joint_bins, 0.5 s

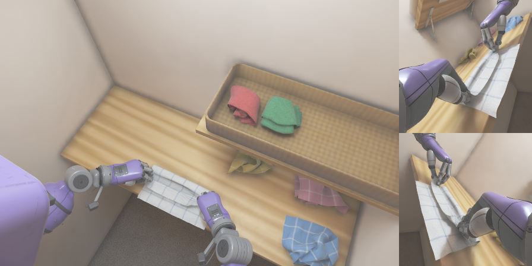R joints 18 22 -20 97 59 -41 -45, 451 -69 830, 26 29 -92, 61 69 39, 0, tips 17 45 124, 22 54 127, 5 47 124, -12 47 122. L joints 13 26 -13 98 65 -41 -48, 446 134 829, 28 -27 -92, -66 64 -39, 0, tips 12 -41 125, 17 -52 126, 3 -51 126, -13 -47 122. Torso joints 505. Base. Camera 232 -213 1748, 42 26 -87, 44 -90 -5

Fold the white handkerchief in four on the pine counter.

118 129 128 139 113 124 139 1 128 128 128 128 128 128 128 128 128 128 128 128 118 129 128 140 111 124 142 0 128 128 128 128 128 128 128 128 128 128 128 128 128 128 128 128
